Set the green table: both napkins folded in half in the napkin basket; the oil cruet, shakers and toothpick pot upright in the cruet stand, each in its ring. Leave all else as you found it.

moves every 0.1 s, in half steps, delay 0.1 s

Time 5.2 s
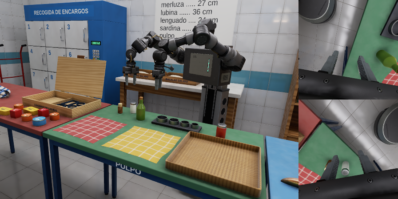C516 R473577617500600500585500553049e507496670 L522577594500600500459500409050e583486587

B502500503
B509500512
B518500526
R500504493 L500502493 B527501540
B535502552
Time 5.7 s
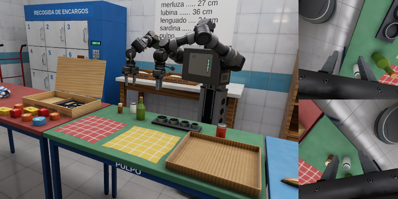C516 R473576602500600500581500558049e503495657 L523576582500600499466499406050e585486579

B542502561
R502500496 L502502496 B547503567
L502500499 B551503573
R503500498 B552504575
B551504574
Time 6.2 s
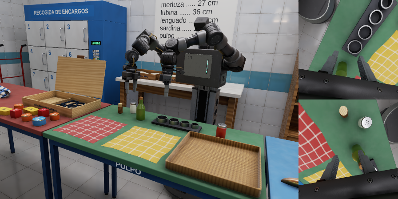C516 R481577545500600500564500577049e497496607 L535577539500600500491500400050e596486552

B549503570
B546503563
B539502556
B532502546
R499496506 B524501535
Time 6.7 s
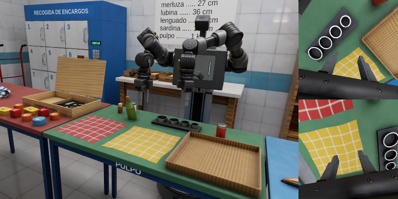C516 R502577497500600501544499590049e502496561 L555577503500600500514500401050e611486531

L499496506 B515501521
R496496505 B506501507
R495496506 L495498506 B505501493
B512500480
L497500500 B521500467
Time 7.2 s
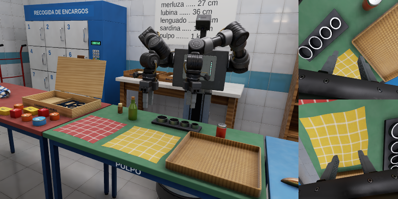C516 R502576492500600500543500590049e501495554 L555576498500600499515499401050e610487525

R495506494500500500500 L495504494 B529499454
R494508495 B535499443
R494502502 L494502502 B540498434
B545497427
R498498504 B548497422
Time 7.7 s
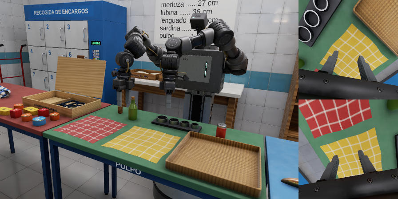C516 R465576497499600500561501579049e478495559 L519576492500600500494500400050e579487507

B548497423
B547497423
B545497426
L501496504 B542497432
B538497439
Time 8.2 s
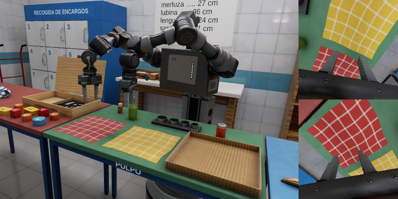C516 R422577516500600500581500559049e451495573 L472577497500600500467500406050e534487495

B531498452
R504498499 B524498463
L506498498 B515499476
R506496498 B507499489
L507496500
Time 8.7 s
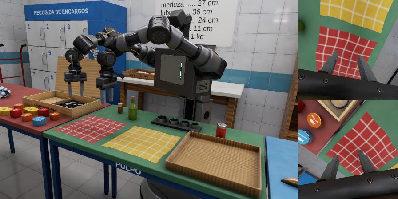C516 R404577529500600500587500549049e441495581 L452577503500600500455500411050e514487494

R505496496
hold
hold
hold
R501500502 L500500500
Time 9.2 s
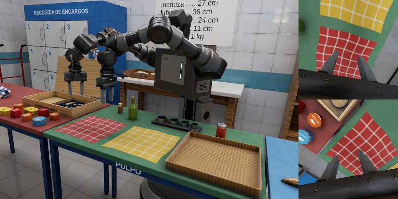C516 R405577528500600500587500549049e441495580 L453577503500600500456500410050e514486493

hold
hold
hold
hold
R500512500500494500500 L500512500 B500500500
R500526500500488500500 L500526500
